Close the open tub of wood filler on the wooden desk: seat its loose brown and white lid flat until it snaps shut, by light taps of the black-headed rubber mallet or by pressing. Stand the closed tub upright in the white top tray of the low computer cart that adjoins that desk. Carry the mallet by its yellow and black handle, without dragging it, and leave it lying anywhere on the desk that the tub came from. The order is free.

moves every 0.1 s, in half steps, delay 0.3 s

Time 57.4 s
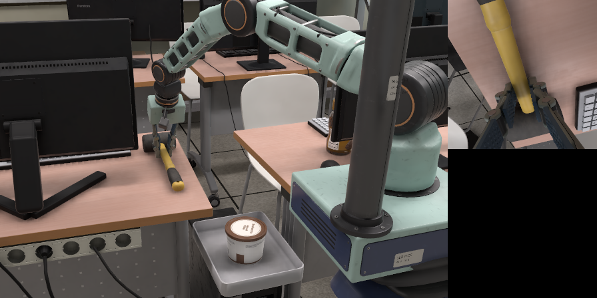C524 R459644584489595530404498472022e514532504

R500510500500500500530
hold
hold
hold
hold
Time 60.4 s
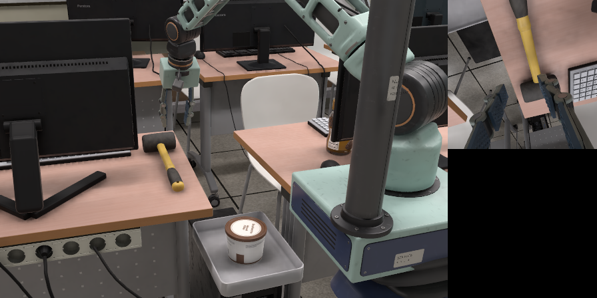C524 R470616576490595530404498472052e523504495

done
